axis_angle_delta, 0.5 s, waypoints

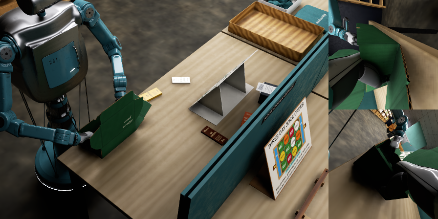R 443 -131 828, 26 13 -96, 0 99 13, 4, tips 15 39 122, 21 57 123, 4 59 123. L 447 116 819, 70 7 -71, -5 100 5, 0, tips 14 -38 123, 20 -50 124, 5 -50 123. Base. Camera 1402 -850 2300, -42 57 -71, 78 63 4

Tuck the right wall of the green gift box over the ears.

right position: -0.1 0.3 0.6; rotation: -0.58 -0.77 -0.26 14.3; gripper: 0.0; thumb: 0.3 1.4 -0.5; index: 0.0 -1.0 -0.3; middle: 0.0 -0.6 -0.2
left position: -0.1 0.3 -1.1; rotation: 0.30 -0.95 0.01 0.6; thumb: 0.7 -3.4 -1.9; index: -0.1 2.1 -1.2; middle: 0.0 1.2 -0.6
base: 0.0 0.0 0.0
